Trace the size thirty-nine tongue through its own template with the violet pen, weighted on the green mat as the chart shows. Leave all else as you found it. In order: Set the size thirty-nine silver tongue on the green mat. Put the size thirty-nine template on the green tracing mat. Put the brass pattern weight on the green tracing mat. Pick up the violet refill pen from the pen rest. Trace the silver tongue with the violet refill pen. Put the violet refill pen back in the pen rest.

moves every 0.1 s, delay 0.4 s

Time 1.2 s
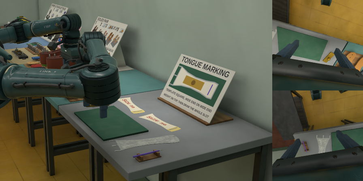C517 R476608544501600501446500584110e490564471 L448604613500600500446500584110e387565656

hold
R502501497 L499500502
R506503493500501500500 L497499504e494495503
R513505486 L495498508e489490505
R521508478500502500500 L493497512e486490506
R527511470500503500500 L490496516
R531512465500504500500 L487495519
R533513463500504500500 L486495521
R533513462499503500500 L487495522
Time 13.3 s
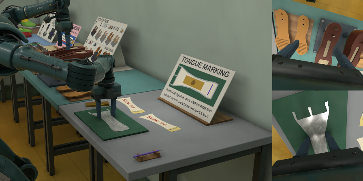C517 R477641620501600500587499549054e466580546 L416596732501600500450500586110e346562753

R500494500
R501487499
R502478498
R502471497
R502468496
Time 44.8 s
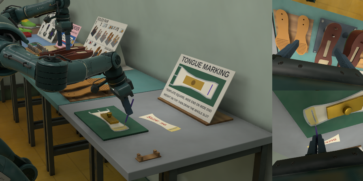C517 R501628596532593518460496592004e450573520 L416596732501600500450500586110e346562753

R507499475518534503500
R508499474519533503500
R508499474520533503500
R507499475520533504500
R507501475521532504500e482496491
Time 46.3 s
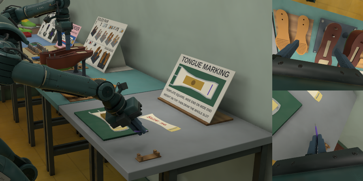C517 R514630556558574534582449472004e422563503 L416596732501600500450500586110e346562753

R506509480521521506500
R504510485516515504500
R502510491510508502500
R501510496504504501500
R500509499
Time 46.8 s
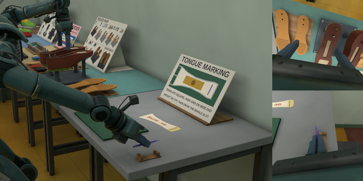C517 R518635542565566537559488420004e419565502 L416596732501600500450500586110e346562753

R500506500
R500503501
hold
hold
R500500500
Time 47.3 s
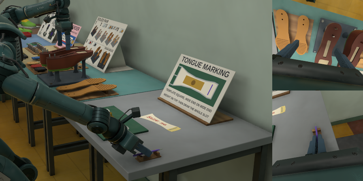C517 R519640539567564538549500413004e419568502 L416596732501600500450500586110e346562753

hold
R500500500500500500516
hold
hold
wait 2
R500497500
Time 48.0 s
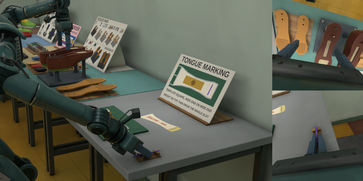C517 R519641539567564538549500413011e419569502 L416596732501600500450500586110e346563753

R500492499500500500513
R499486499
R498481499500500501537
R495476498
R492472496500500500531
R489470494
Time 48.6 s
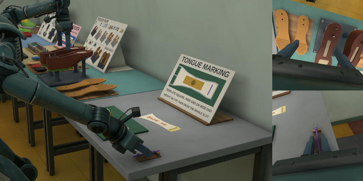C517 R519639539567564538549500413021e419568502 L416596732501600500450500586110e346563753

R488472494
R491478495e484498498
R495486497
R498493499
hold
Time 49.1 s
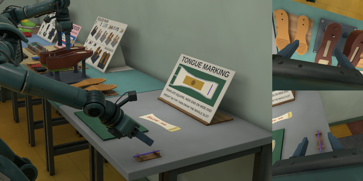C517 R515625537567564538549500413066e411562500 L416596732501600500450500586110e346563753

hold
hold
R500500500
hold
hold
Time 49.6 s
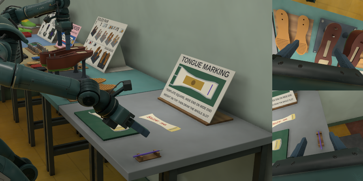C517 R512618535567564538549500413070e406561499 L416596732501600500450500586110e346563753

hold
hold
hold
hold
hold
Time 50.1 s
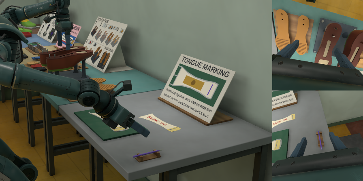C517 R513618535567564538549500413070e406561499 L416596732501600500450500586110e346563753

hold
hold
hold
hold
hold
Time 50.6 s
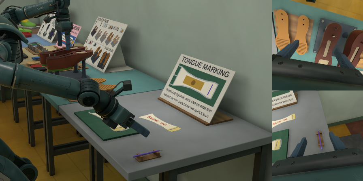C517 R513618535567564538549500413070e406561499 L416596732501600500450500586110e346563753

done
